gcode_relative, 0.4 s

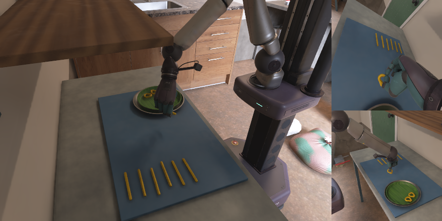R 533 -4 77, 0 0 -100, 62 78 0, 0, tips 17 36 106, 19 51 107, 7 43 69, -10 41 62, -22 40 56. Base. Camera 842 590 586, -36 -73 -59, -90 44 -1

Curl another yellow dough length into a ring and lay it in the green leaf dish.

G91 G1 X7.9 Y-70.5 Z-0.4 A0.1 B-0.1 C16.1 S0.0
